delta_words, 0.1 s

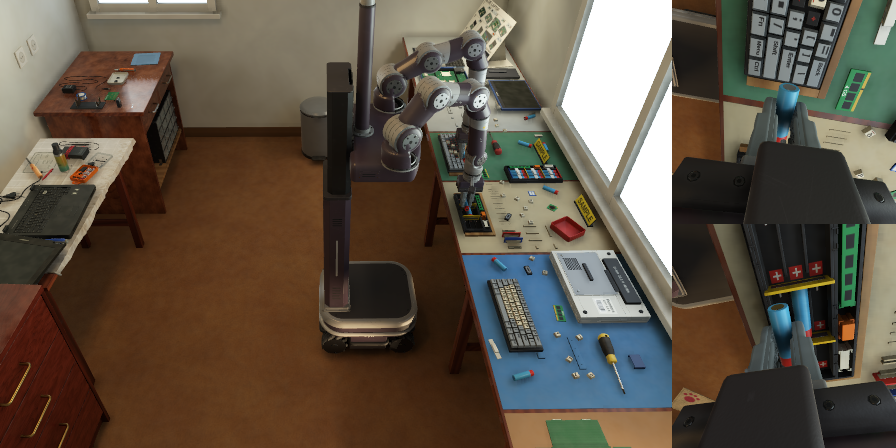R 522 1372 1683, 0 100 0, 100 0 2, 17. L 558 1333 1962, -1 100 0, 100 1 2, 17. Base. Camera 1435, 0 66 75, 100 0 0

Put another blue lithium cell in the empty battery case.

R down 8 near 1 tipaway 0 close 17 L right 0 tipaway 0 close 17 B500500500
